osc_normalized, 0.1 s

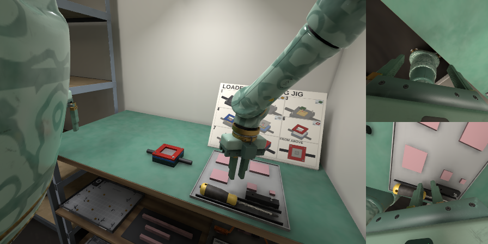R 234 -519 879, 0 1 -100, 6 -100 -1, 20. L 408 45 952, 0 0 -100, 0 -100 0, 110. Base. Camera -174 -303 1190, 93 -12 -35, -11 -99 5

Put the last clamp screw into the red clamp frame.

[-0.085, -0.108, -0.002, -0.002, -0.001, 0.283, 0.64, 0.000, 0.000, 0.000, 0.000, 0.000, 0.000, -1.00, 0.000, 0.000, 0.000]
